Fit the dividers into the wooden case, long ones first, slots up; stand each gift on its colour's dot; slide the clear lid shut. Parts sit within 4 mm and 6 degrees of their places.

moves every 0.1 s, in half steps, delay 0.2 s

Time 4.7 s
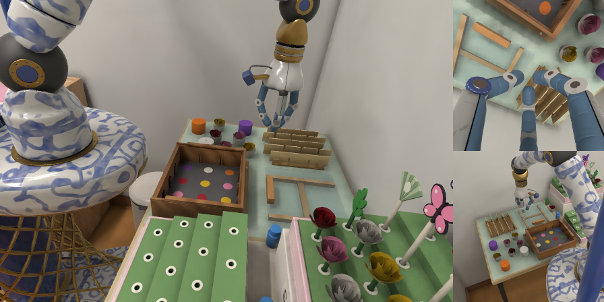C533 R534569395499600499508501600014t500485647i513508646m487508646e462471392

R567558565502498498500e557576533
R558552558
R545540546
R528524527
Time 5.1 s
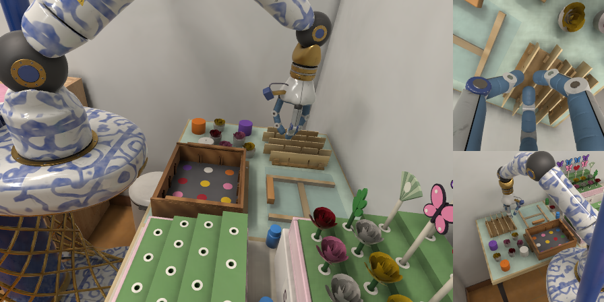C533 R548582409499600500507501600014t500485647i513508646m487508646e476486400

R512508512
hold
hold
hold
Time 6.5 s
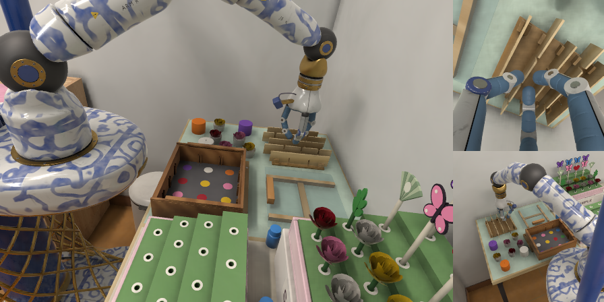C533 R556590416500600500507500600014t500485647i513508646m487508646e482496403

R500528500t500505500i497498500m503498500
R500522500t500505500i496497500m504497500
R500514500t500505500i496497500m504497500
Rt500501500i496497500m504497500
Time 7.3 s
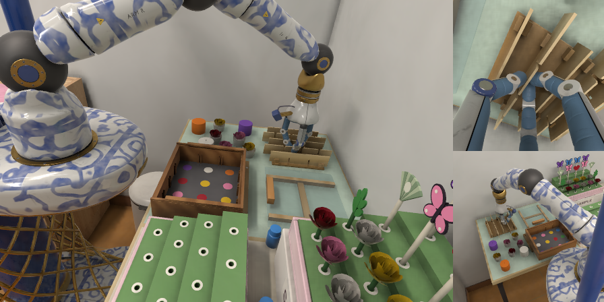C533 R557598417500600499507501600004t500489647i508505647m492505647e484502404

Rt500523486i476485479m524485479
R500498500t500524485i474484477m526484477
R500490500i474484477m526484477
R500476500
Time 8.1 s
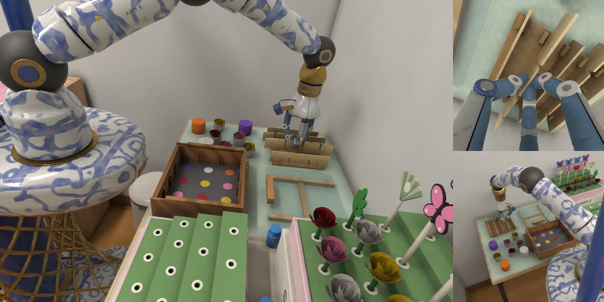C533 R557594417500600499507501600000t500491646i505504646m495504646e483499403

R448452471500528500500
R422464457500542500500
R405476450500552500500e428420497
R397486445500556502500
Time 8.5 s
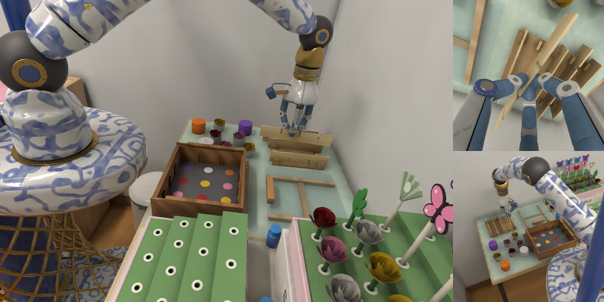C533 R551583414500600500518500598000t500491646i505504646m495504646e477489402

R397494445500556502500
R398498443500558502500
R395498445498558502500
R395498445498556502500
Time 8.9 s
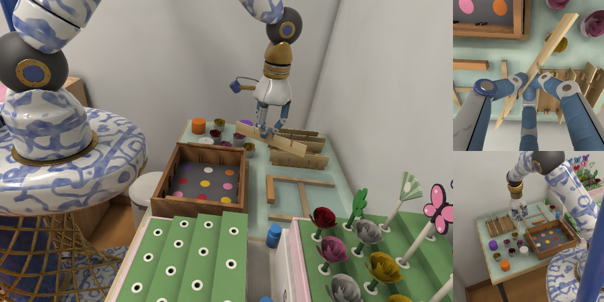C533 R528580401501600501558499582000t500491646i505504646m495504646e462473400

R397500445500556502500
R397500445500558502500
R403502448499554504500
R411504451499550504500
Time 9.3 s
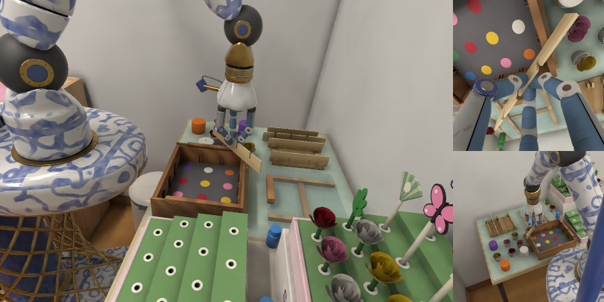C533 R506580390501600501586499551000t500491646i505504646m495504646e448463394

R426510458500542502500
R446514469498530502500
R468512483498518502500
R487506494
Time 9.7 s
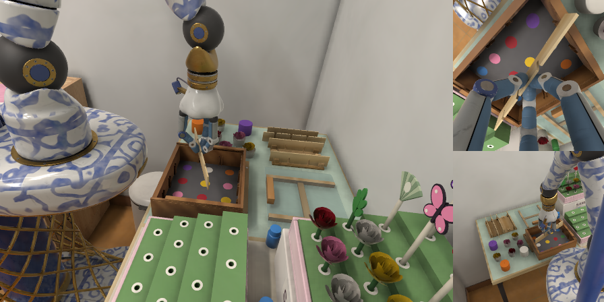C533 R490581381501600501597499523000t500491646i505504646m495504646e437457386

R496502497
hold
hold
R502504500499500504500
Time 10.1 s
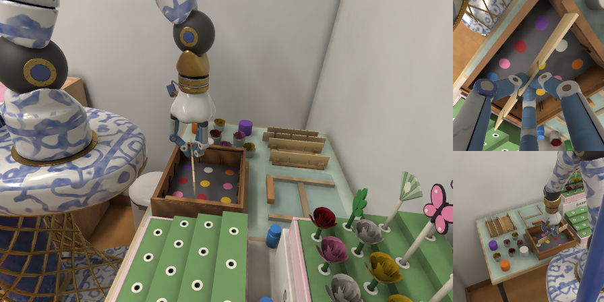C533 R486582379500600500599500515000t500491646i505504646m495504646e435457385

R504512501501498508500e526512524
R504520501
R502526500500502502500
R500520500500514500500
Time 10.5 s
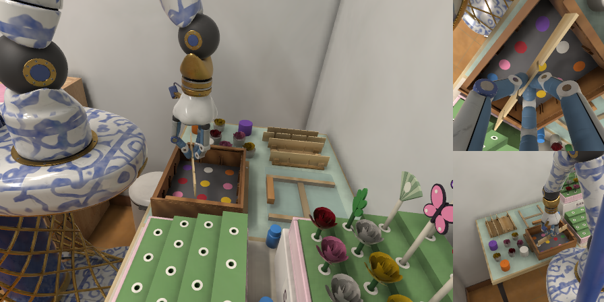C533 R486584379496600500599504516000t500491646i505504646m495504646e438458388

R502514500500526500500
R504512499500532500500
R504512499500532500500
R502508498500520500500
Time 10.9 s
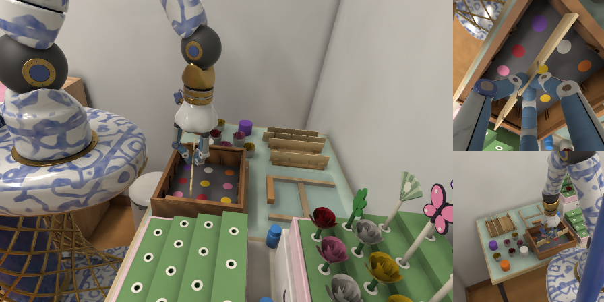C533 R487588379496600501600504506000t500491646i505504646m495504646e443460391

hold
R498500500
hold
hold
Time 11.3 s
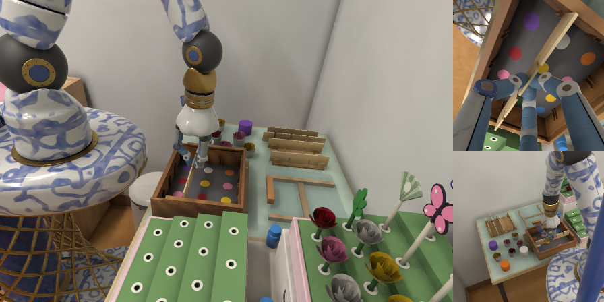C533 R487590379496600501600504491000t500491646i505504646m495504646e445461392

hold
R500506500
R500512500500502500500
R500518500
R498522500
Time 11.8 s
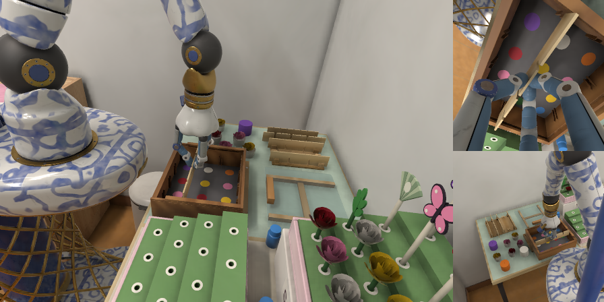C533 R487590379496600501600504491000t500491646i505504646m495504646e445461392

R498526500
R500526500
R500524500
R500518500
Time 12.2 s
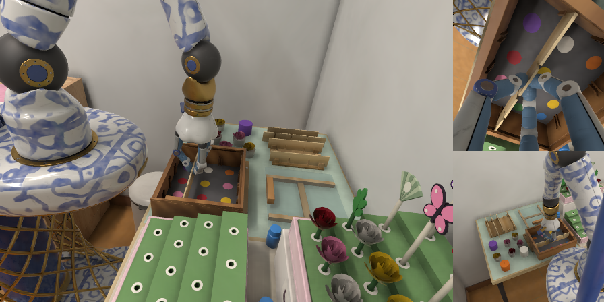C533 R487595379496600501599504490000t500491646i505504646m495505646e449463394

R498510500
hold
hold
R500500500t500518489i480487484m520487484
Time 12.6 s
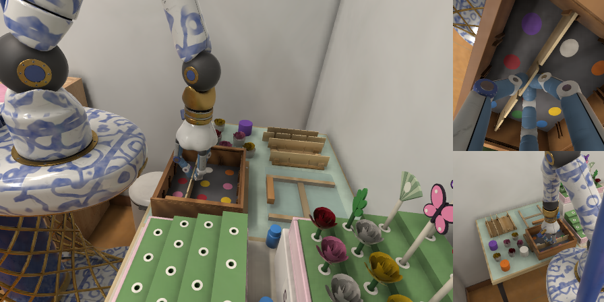C533 R487599379496600501599504490000t500491646i505504646m495505646e453465394

Rt500506497i493495496m507495496
Rt500499500i501500500m500501500
Rt500499500i501501500m499501500
Rt500499500i501501500m499501500
Rt500498499i501501499m498500499
Rt500495499i504502499m496502499
Rt500495500i505501500m495501500
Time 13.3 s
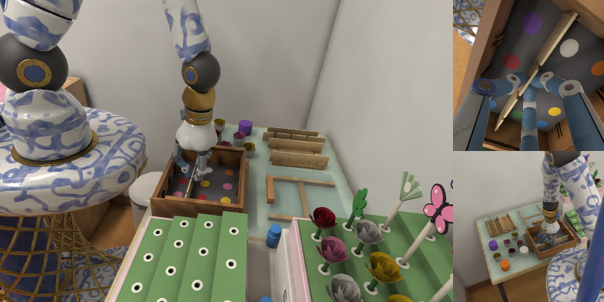C533 R487599379496600501599504490004t500489647i507506646m493506646e453465394

Rt500497501m495501501
Ri503500501
R500494500
R500470500
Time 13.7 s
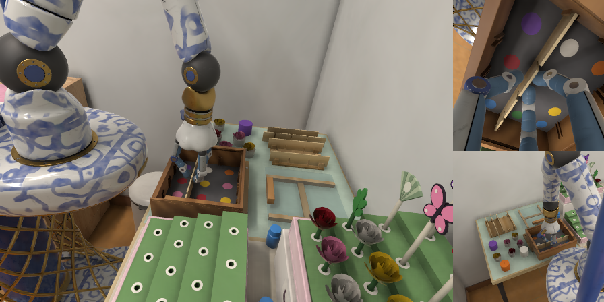C533 R487599379496600501599504490013t500484647i512507646m488507646e453465394

R504446503502502498500
R518440513500510498500
R540450527498522500500
R566464545498536502500e503514545
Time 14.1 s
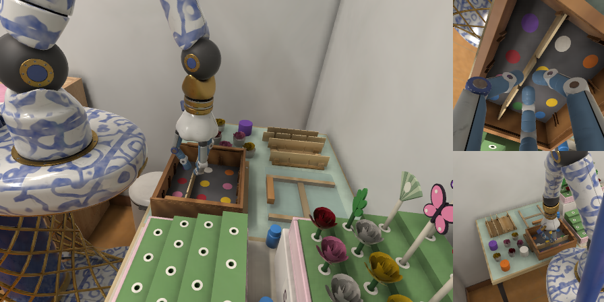C533 R487591380497600502599503489014t500484647i513507646m487508647e447462393

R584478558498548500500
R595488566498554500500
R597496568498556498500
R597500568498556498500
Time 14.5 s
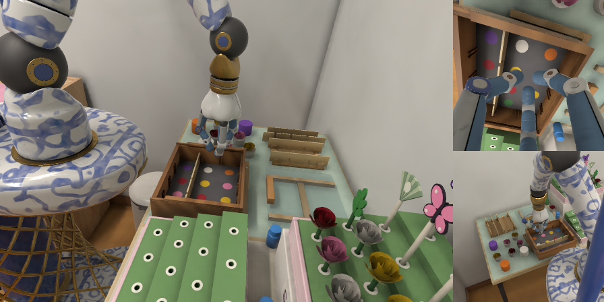C533 R502584390497600501592503462014t500484647i513507646m487508647e446464400

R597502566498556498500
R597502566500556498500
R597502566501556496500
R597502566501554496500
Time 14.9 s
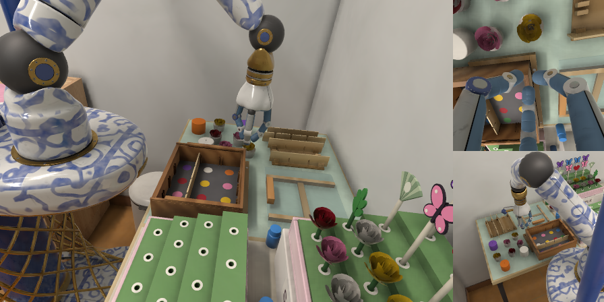C533 R522584404497600500569502428014t500484647i513507646m487508647e455476413

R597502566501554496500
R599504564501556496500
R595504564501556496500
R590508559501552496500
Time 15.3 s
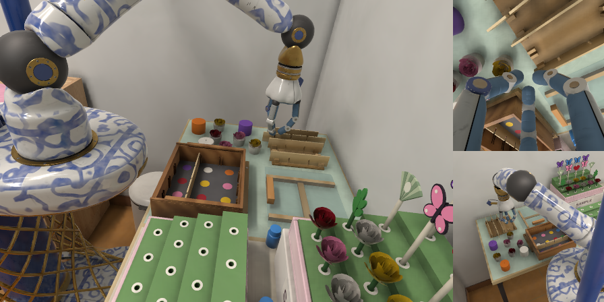C533 R543584418498600499536500407014t500484647i513507646m487508647e466491421

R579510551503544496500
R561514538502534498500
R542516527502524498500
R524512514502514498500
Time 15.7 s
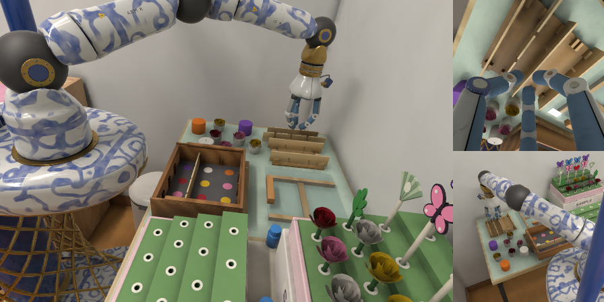C533 R560585430499600499502499400014t500484647i513507646m487508647e479510420

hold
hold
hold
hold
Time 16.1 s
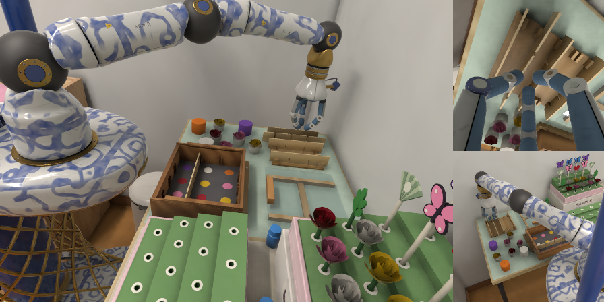C533 R564587433500600499493499400014t500484647i513507646m487508647e485520415

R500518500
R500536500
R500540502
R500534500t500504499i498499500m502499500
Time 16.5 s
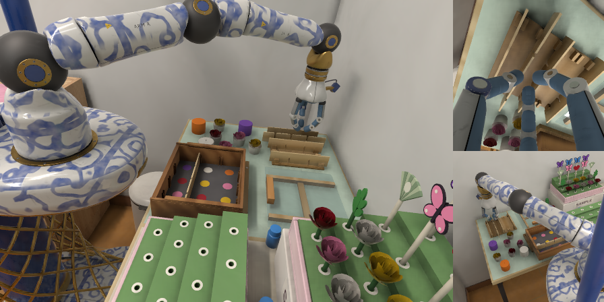C533 R564590433500600499493499400014t500484647i513507646m487508647e485520415

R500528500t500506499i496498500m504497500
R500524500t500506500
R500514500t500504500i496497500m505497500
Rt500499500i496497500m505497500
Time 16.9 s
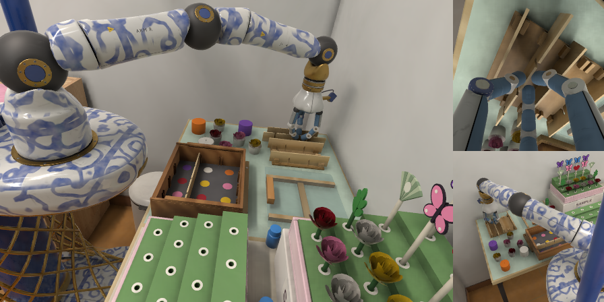C533 R564596433500600499493499400008t500488646i511506647m489506647e486523416

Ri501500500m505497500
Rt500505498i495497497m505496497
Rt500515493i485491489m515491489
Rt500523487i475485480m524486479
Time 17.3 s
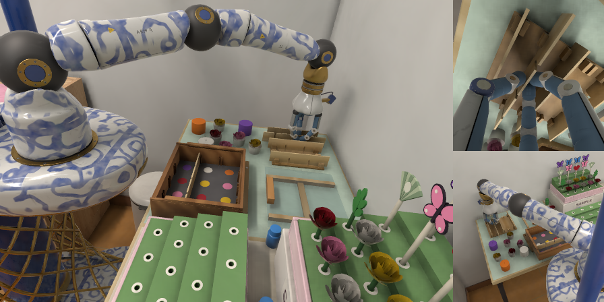C533 R564598433500600499493499400004t500487647i508505647m493504648e486524416

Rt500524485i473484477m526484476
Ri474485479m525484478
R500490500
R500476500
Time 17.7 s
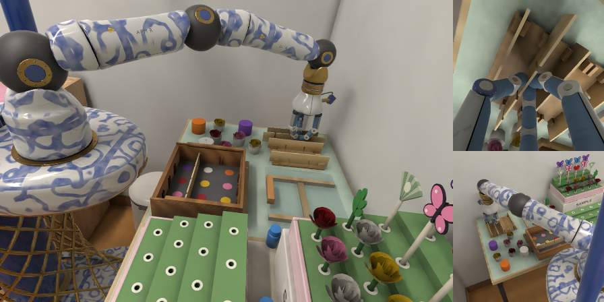C533 R564598433500600499493499400000t500491646i506504645m495504646e486524416

R500462498
R500452498
R491446493502494500500e484466510
R477444478500486500500e468442521
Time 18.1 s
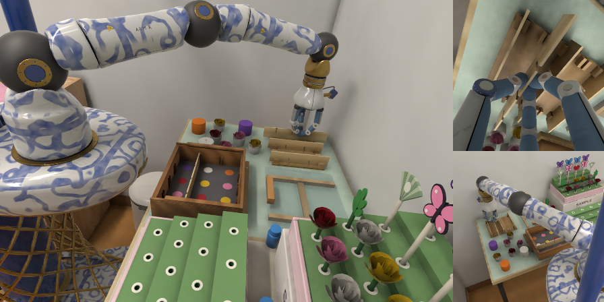C533 R564592433500600500493500400000t500491646i506504645m495504646e486522415

R454448460500472500500e449414528
R431462438500458500500
R417476426500450500500
R409488421498446500500
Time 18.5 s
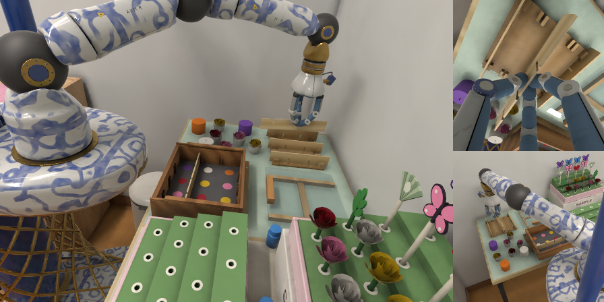C533 R558582427500600501508501400000t500491646i505504645m495504646e479509419

R409494421498446502500
R409498421498446502500
R410498419498446502500
R408498418498444502500e453434462
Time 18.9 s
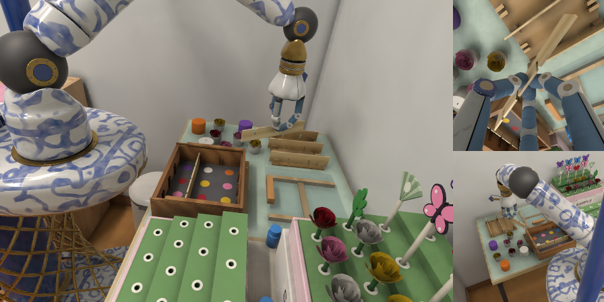C533 R539579411501600501544501410000t500491646i505504645m495504646e465488419

R410500419498444502500
R412502419498444502500
R415502424498448502500
R422504429498452502500
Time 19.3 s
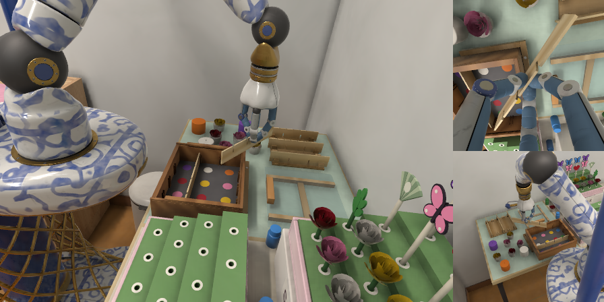C533 R520580394501600501576500435000t500491646i505504645m495504646e455473410

R434508441498460502500
R452514456498470502500
R472512473498482502500
R488506488
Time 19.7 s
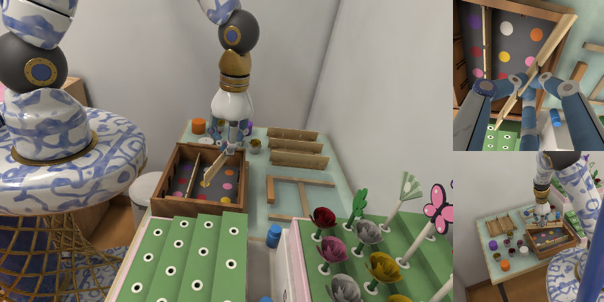C533 R506581381501600501591500459000t500491646i505504645m495504646e448464398

R498502498500498500500
R500500500500500500500
hold
hold
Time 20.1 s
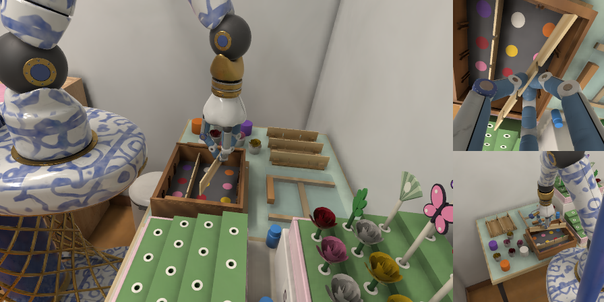C533 R502583378500600501594500467000t500491646i505504645m495504646e447463396

hold
R500504500500500502500
R498510500
R498518500502500502500
R498524500502498502500
R500522502500486500500
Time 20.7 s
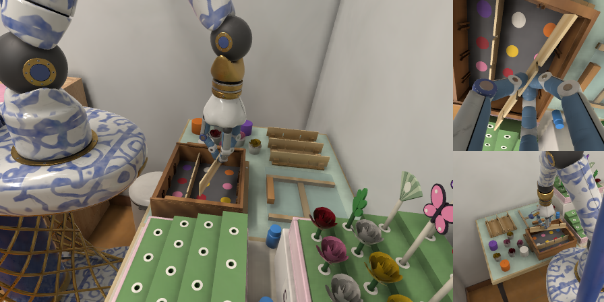C533 R502583378499600500594501467000t500491646i505504645m495504646e448464396

R498514502500474500500
R496512501500468500500
R496512501500470500500
R498508502500480500500
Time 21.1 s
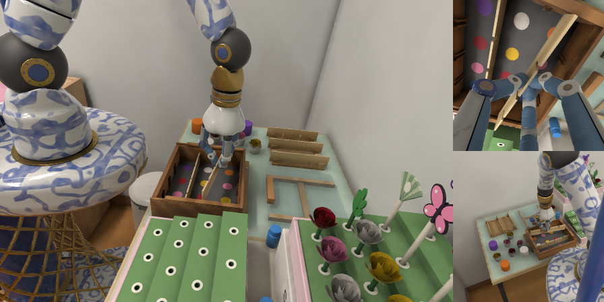C533 R502588378498600501597502476000t500491646i505504645m495504646e451465396

R498502500
hold
R500500500
hold
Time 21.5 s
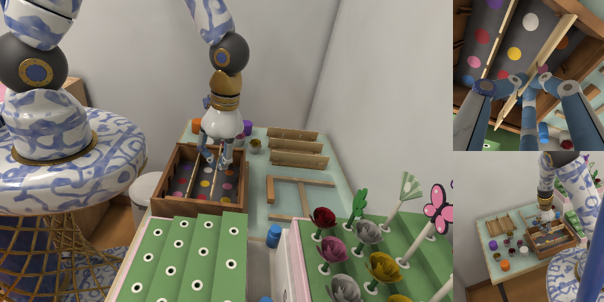C533 R501589378498600500600502491000t500491646i505504645m495504646e452465395

hold
R500506500500500498500
R500514500
R500518500
R500522500
R500524500e519514507
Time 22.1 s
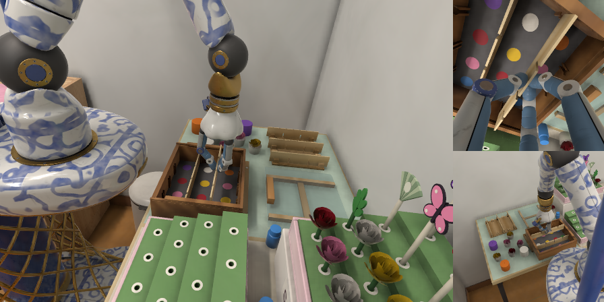C533 R501591378499600501600501491000t500491646i505504645m495504646e453466395

R500526498e519516507
R500522500e518512503
R500518500e514510500
R500510500e508506499
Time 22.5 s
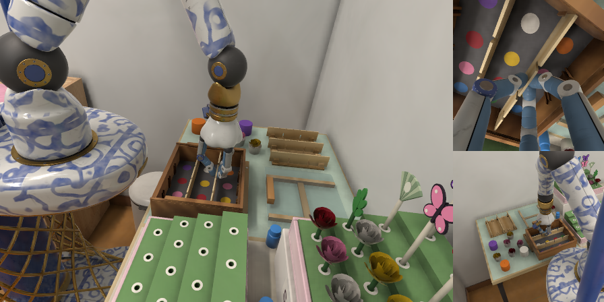C533 R501596378499600501600501491000t500491646i505504645m495504646e457468396

Re502502498
hold
hold
Rt500512494i486492491m514491491
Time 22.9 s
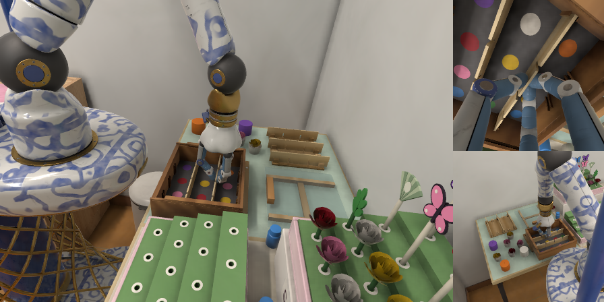C533 R501599378499600501600501491000t500491646i505504645m495504646e459470396

Rt500499500i499500500m501500500
Ri501500500m499500500
Rt500499499i501500499m499500499
Rt500499499i501500499m499500499
Rt500498499i502501499m498501499
Rt500496500i504502500m494502500
Rt500496500i505502501m493502500
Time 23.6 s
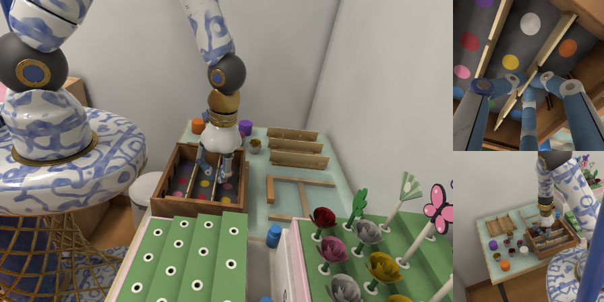C533 R501599378499600501600501491004t500488646i508506645m493506646e459470396

Rt500498501m495502501
hold
R500484500m499500501
R500456500
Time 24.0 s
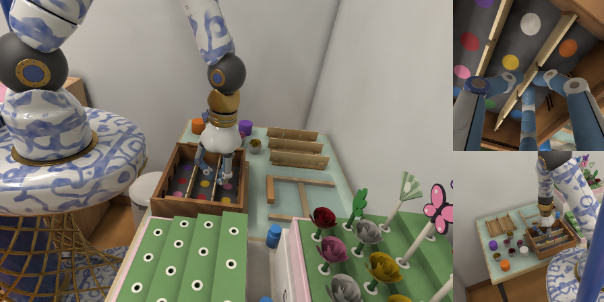C533 R501599378499600501600501491014t500484646i512508646m487508646e459470396

R511440506500506500500
R528444515500520500500
R553458525500540500500
R577472537500560500500
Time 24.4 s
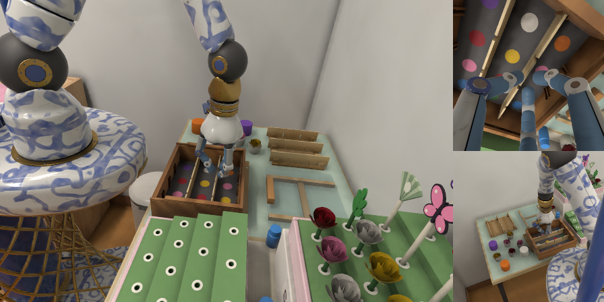C533 R502591379500600501599501489015t500485647i513508646m486508647e453466396

R592484543500570500500e539548559
R598492548498574500500
R596498548498574500500
R596500546500576498500
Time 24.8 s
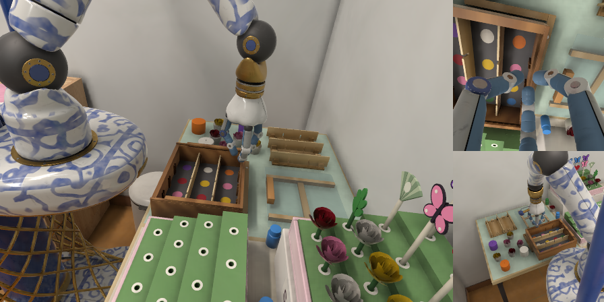C533 R517584386499600501588501452015t500485647i513508646m486508647e456471404

R598502546500576498500
R598504546500576498500
R592506543500572498500
R587508540501566496500
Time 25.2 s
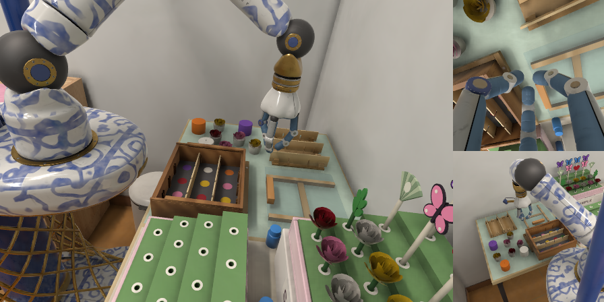C533 R537583396499600500550500413015t500485647i513508646m486508647e467486414

R574512532501556496500
R553516525502542498500
R530514513502524498500
R514508504500510498500
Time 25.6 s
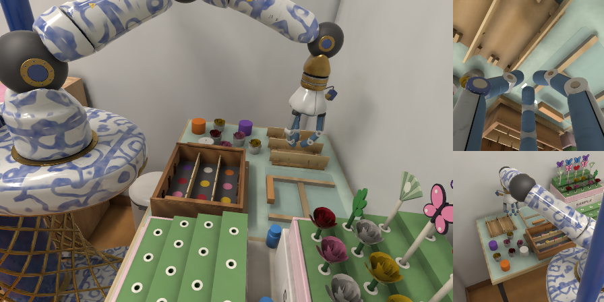C533 R555585404499600499504499400015t500485647i513508646m486508647e478501415

hold
hold
hold
R498518500
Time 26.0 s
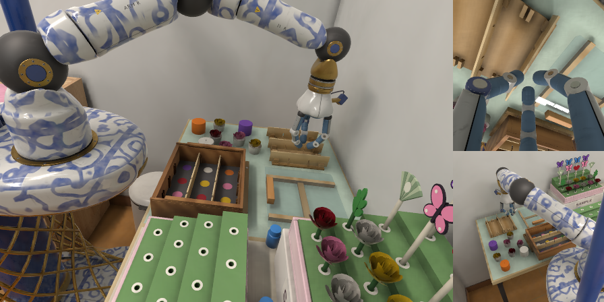C533 R559587406499600499493499400015t500485647i513508646m486508647e481506414

R498536500
R500540500e503522509
R500534498500500498500t500503500i499499501m503498500
R498530500t500505500i497498501m505497500
